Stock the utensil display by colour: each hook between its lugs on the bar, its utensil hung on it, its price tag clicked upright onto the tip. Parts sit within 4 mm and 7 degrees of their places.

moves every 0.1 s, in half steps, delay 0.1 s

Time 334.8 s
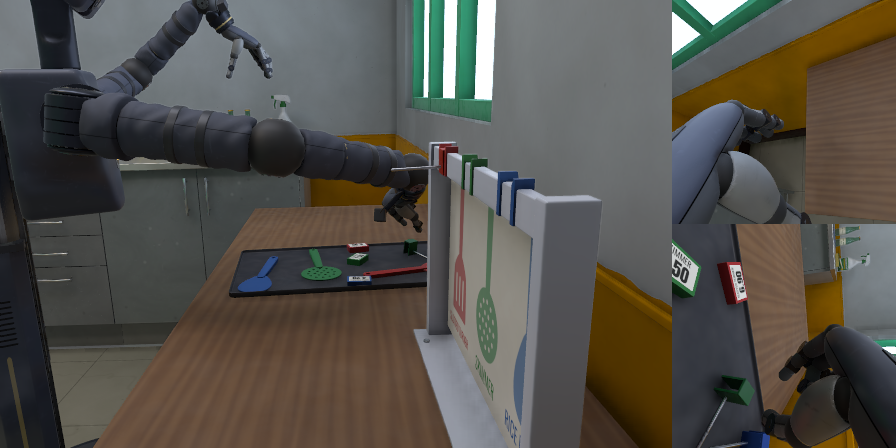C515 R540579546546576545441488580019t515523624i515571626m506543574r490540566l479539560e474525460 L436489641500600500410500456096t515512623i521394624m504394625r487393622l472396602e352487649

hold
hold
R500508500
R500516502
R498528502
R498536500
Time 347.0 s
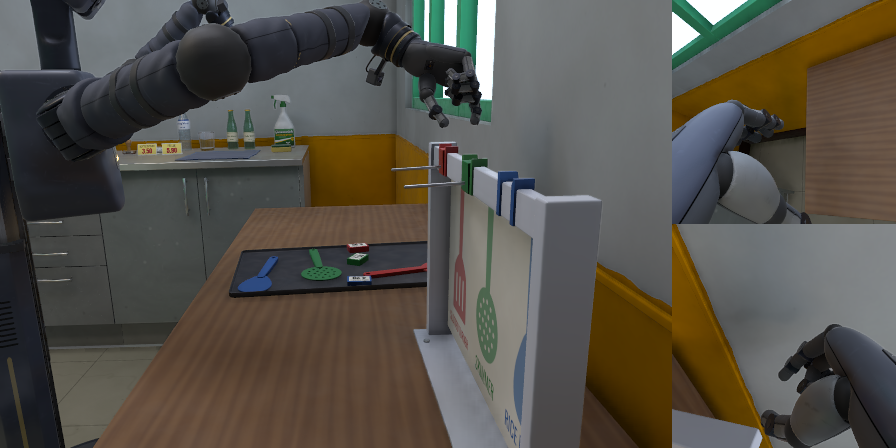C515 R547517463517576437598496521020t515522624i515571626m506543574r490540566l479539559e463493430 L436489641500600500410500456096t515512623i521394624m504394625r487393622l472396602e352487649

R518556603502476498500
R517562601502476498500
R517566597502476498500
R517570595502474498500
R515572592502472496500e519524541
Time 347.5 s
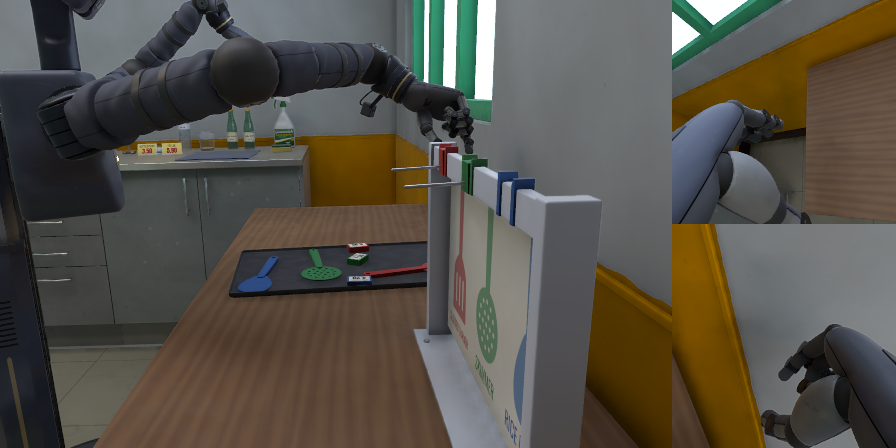C515 R553533490531576443591495542020t515522624i515571626m506543574r490540566l479539559e470498443 L436489641500600500410500456096t515512623i521394624m504394625r487393622l472396602e352487649

R514574590502472496500e519522544
R514576590502474496500
R514576590502474498500
R512576592504472498500
R512574592504472496500
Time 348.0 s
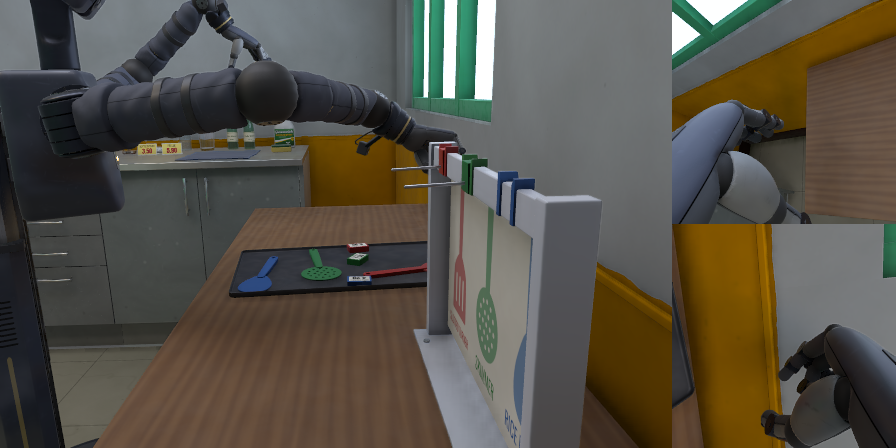C515 R557554515545576454577492563020t515522624i515571626m506543574r490540566l479539559e475507456 L436489641500600500410500456096t515512623i521394624m504394625r487393622l472396602e352487649

R510572592502474496500e511536564
R507568595502474496500
R507564599502474496500
R505558593502476498500
R506546585502480498500
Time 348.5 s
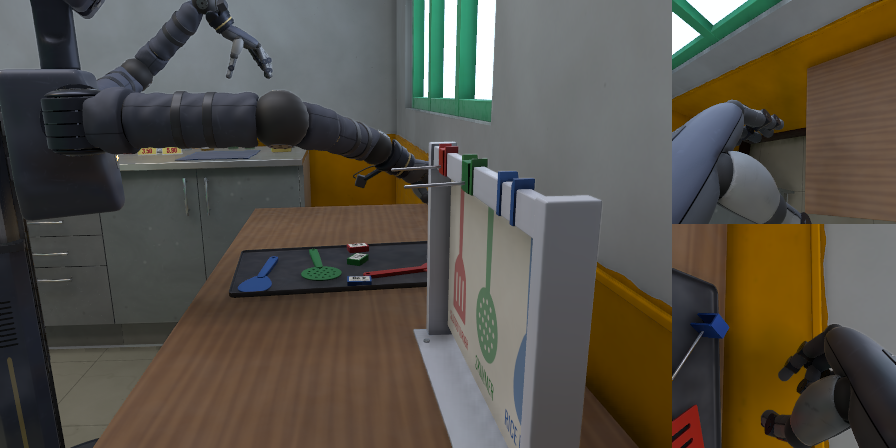C515 R560572542556576468560489579020t515522624i515571626m506543574r490540566l479539559e476517475 L436489641500600500410500455096t515512623i521394624m504394625r487393622l472396602e352487649

R504534567502486498500
R501522544502490498500
R501510522
hold
R500498500500498500500
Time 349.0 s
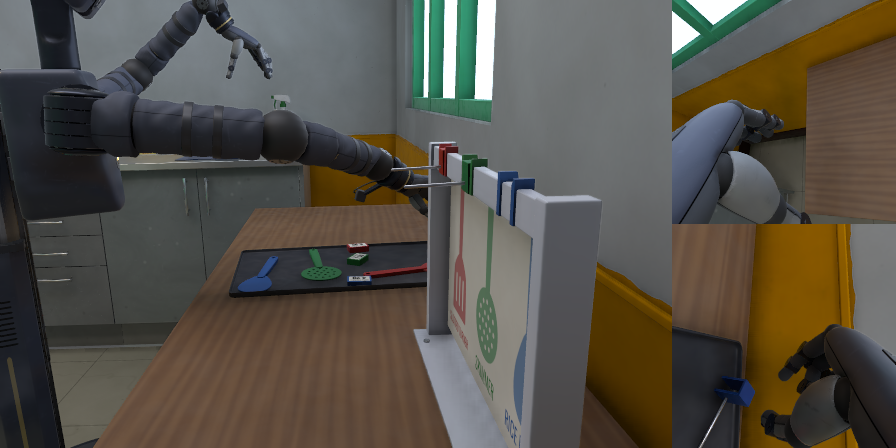C515 R561579555560576474552488585020t515522624i515571626m506543574r490540566l479539559e474522485 L436489641500600500410500456096t515512623i521394624m504394625r487393622l472396602e352487649

hold
R500498500
hold
R500502500
R500510500
R500522498
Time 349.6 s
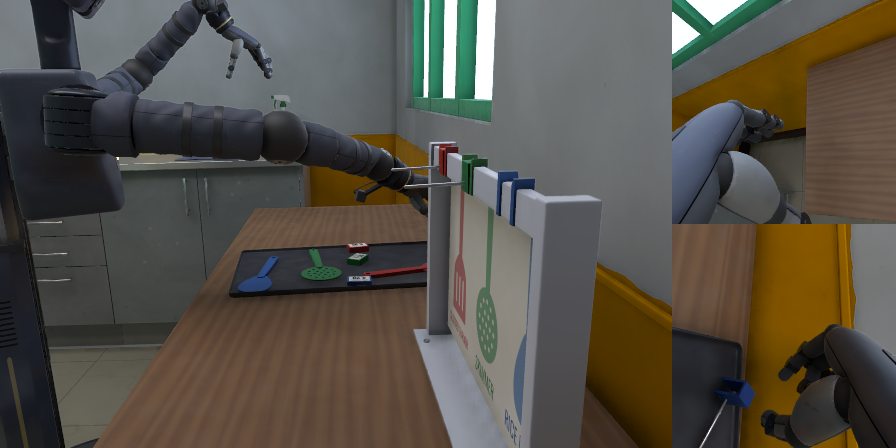C515 R561581555560576475551488585020t515522624i515571626m506543574r490540566l479539559e474523485 L436489641500600500410500456096t515512623i521394624m504394625r487393622l472396602e352487649

R500534498e497514510
R500538498
R500534498
R500526500
R500516500
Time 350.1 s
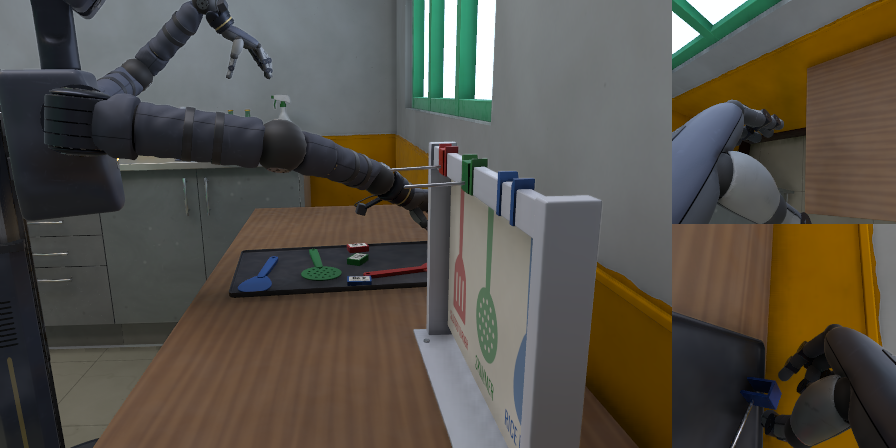C515 R561589555560576475551488585020t515522624i515571626m506543574r490540566l479539559e473527487 L436489641500600500410500456096t515512623i521394624m504394625r487393622l472396602e352487649

R500506500
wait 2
R500500500t500505500i500494500
hold
Rt499505500i500494500
Rt499504500i500493500
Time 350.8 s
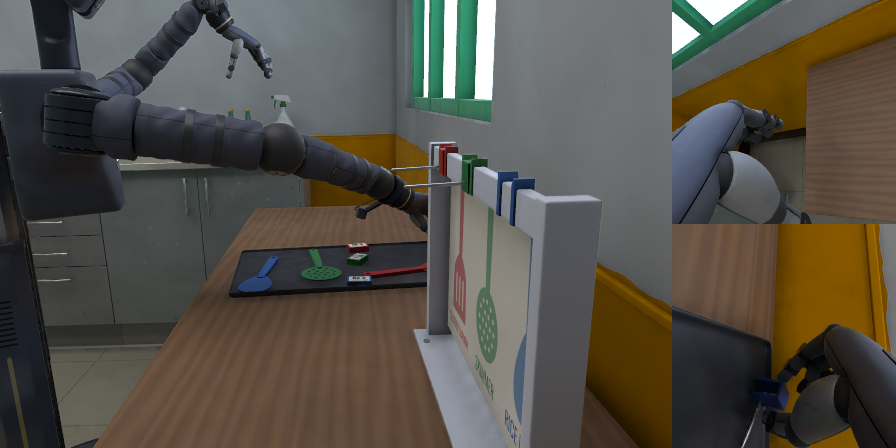C515 R561590555560576475551488585012t515527624i515566626m506543574r490540566l479539559e473528488 L436489641500600500410500456096t515512623i521394624m504394625r487393622l472396602e352487649

Rt500504500i501493500
Rt500504500i501493500
Rt500501500i500497499
Rt501506498i501492497m500500499r500500499l500500499
Rt501513496i502487495m500500497r500500497l500500497
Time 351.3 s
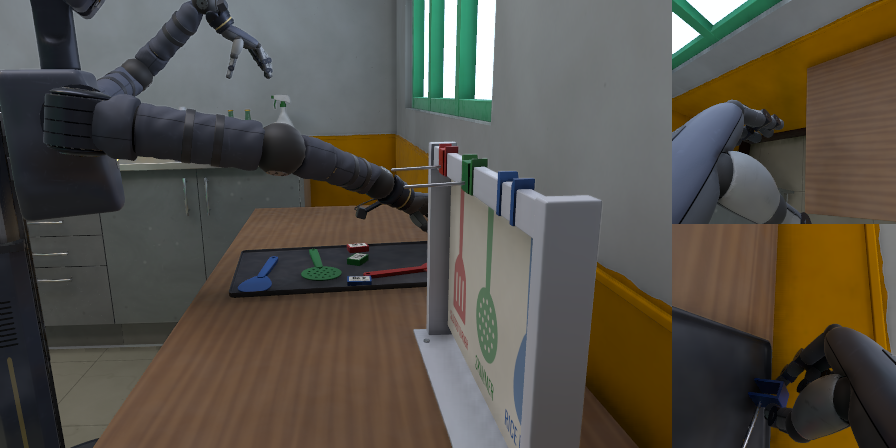C515 R561590555560576475551488585007t515529625i516560626m506543574r490540566l479539559e473528488 L436489641500600500410500456096t515512623i521394624m504394625r487393622l472396602e352487649

Rt502517495i503485495l501500497
Rm500500497r500500497
Ri502485494m500500497r500500497l501501498
Rm500500497l500500498
Rm500500497r500500497l500500498
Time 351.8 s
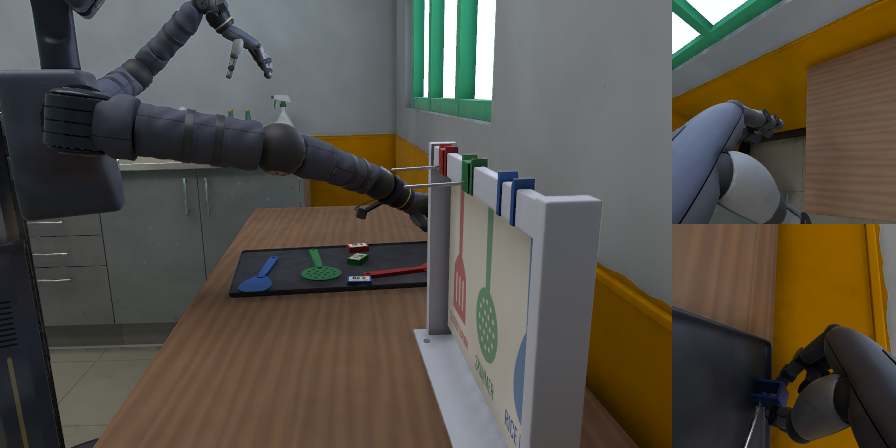C515 R561590555560576475551488585006t515530624i516559625m506543570r490540561l479540555e473528488 L436489641500600500410500456096t515512623i521394624m504394625r487393622l472396602e352487649

Rm500500497l500500498
Rm500500497r500501497l500501498
R500496500
R500486500m500500497l500501498
R498474500i503485495r499501499
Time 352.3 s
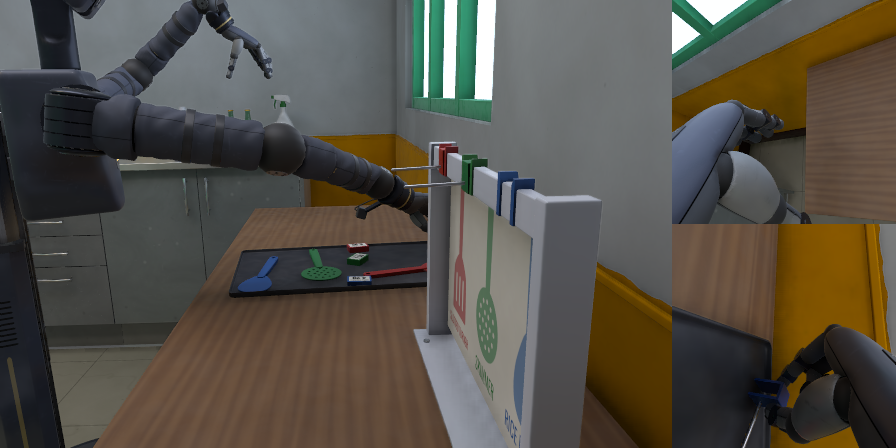C515 R561589555560576475551488585006t515530624i516559625m507544565r490541558l478541552e473527487 L436489641500600500410500456096t515512623i521394624m504394625r487393622l472396602e352487649

R499460492500500498500
R498448480498498498500t502516495m500501499r500501499l500501499
R499438460496494496500e515454441
R499434437496490496500
R499434417495488493500r500501499
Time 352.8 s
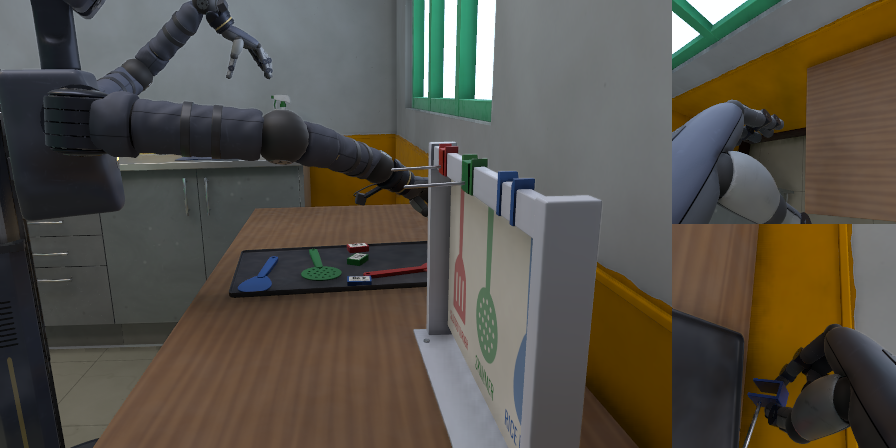C515 R561576549563574476548488587006t515531624i517559626m507544563r490542556l478542551e476518474 L436489641500600500410500456096t515512623i521394624m504394625r487393622l472396602e352487649

R499434405495486493500
R500434399493486493500
R502434398493488495500
R502436398494492495500e474454408
R502438398494494495500
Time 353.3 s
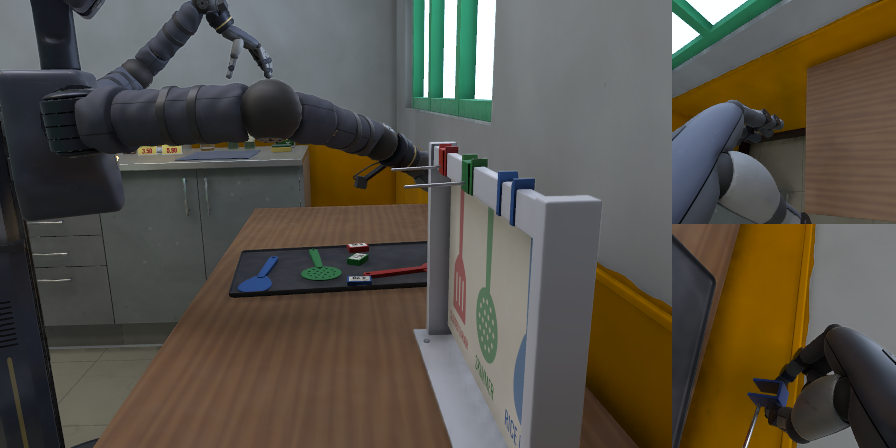C515 R561558524570569479537490592006t515531624i517559626m507545563r490543556l478542551e472506446 L436489641500600500410500456096t515512623i521394624m504394625r487393622l472396602e352487649

R504438398494496497500
R506440396494498497500
R506440396494500497500
R506442396496504500500
R506442396496506500500e464484447
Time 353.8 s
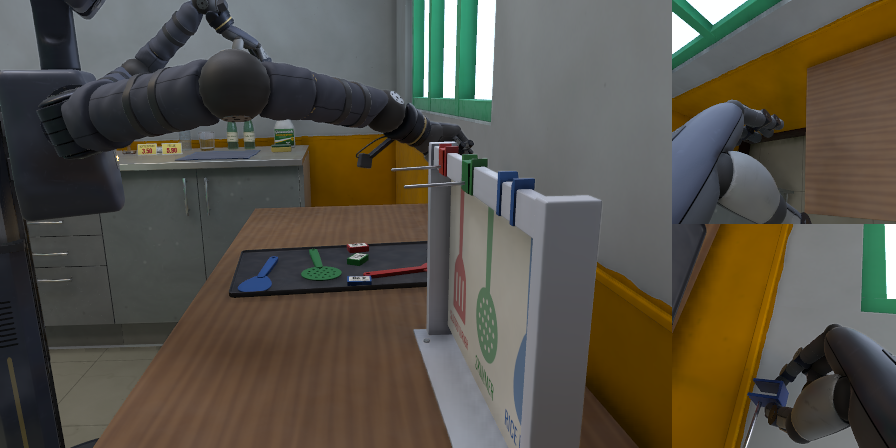C515 R562542496573565478535493594006t515531624i517559626m507545563r490543556l478542551e463500427 L436489641500600500410500456096t515512623i521394624m504394625r487393622l472396602e352487649

R506444394496508500500e463486451
R506444394496510502500t503516495
R506446392498514502500
R506448392498518502500
R506452392498520502500
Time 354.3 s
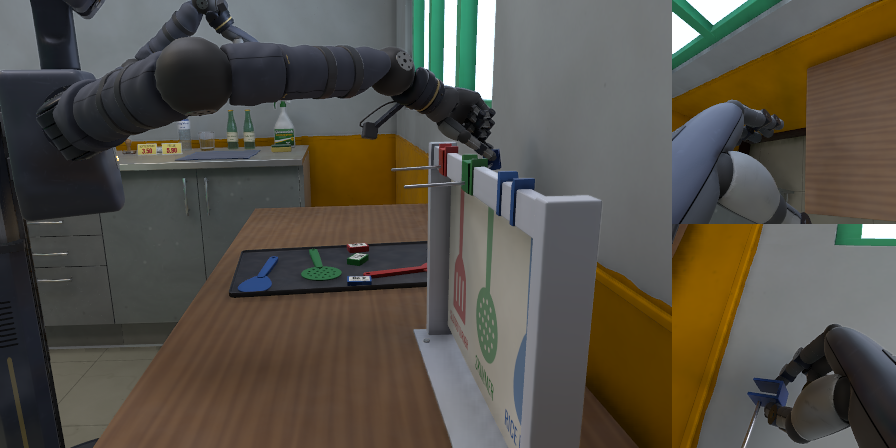C515 R564527467570565469544496590006t516531624i517559626m507545563r490543556l478542551e454498416 L436489641500600500410500456096t515512623i521394624m504394625r487393622l472396602e352487649

R504454392500522502500
R502456392502524504500
R501460389502528504500e482492486
R497462389500530504500
R495466387502532504500
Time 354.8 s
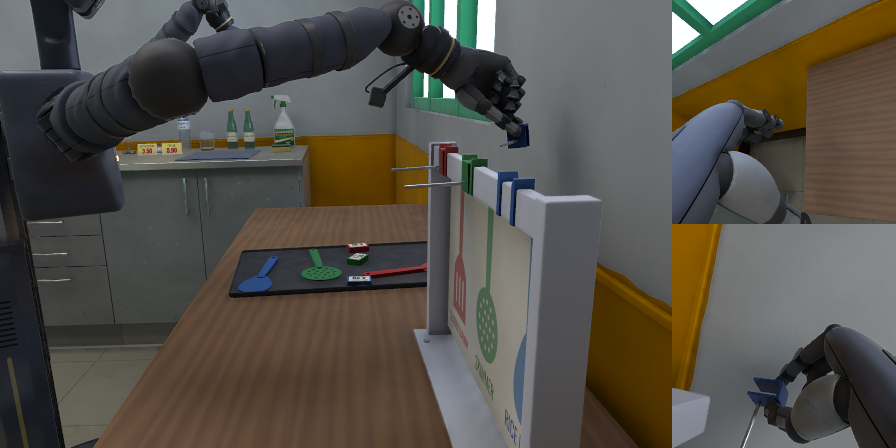C515 R564516437559567455563497578006t516531624i517559626m507545563r490543556l478542551e449498411 L436489641500600500410500456096t515512623i521394624m504394625r487393622l472396602e352487649

R491470386504534504500
R487476386502536504500
R483480387502538502500
R477484389504540502500
R471488388506540505500e493494495
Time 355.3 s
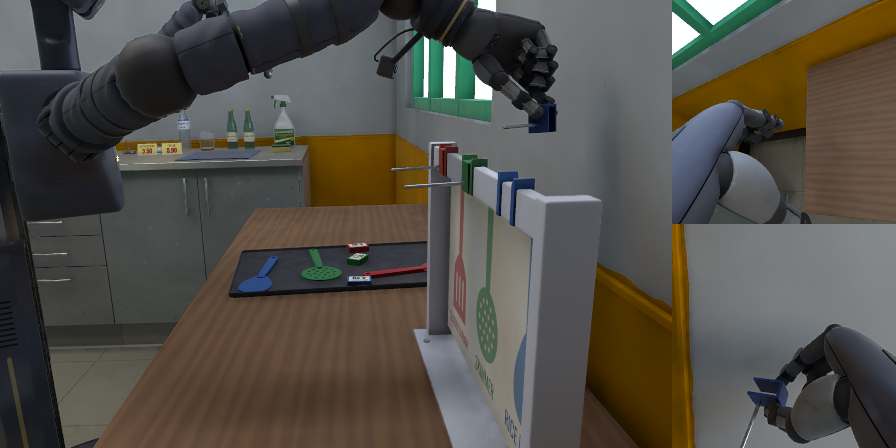C515 R560509405540571441584498554006t516531624i517559626m507545563r490543556l478542551e447498409 L436489641500600500410500456096t515512623i521394624m504394625r487393622l472396602e352487649

R464492389504538504500e489494493
R460498391504538502500e487500490
R454504394504538502500
R448508395504536502500
R447510403504532502500
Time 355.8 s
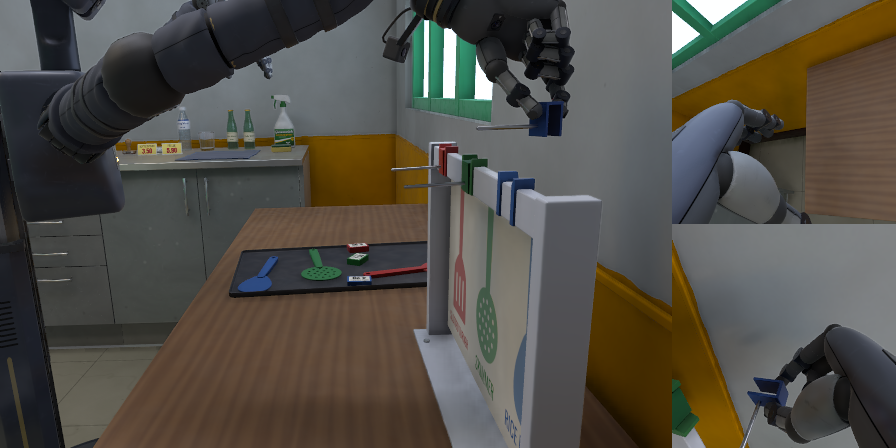C515 R548509376515575435598499521006t516531624i517559626m507545563r490543556l478542551e443499406 L436489641500600500410500456096t515512623i521394624m504394625r487393622l472396602e352487649

R449508418504526502500
R459508439502520502500
R472506461502514502500
R486502478500508500500
hold
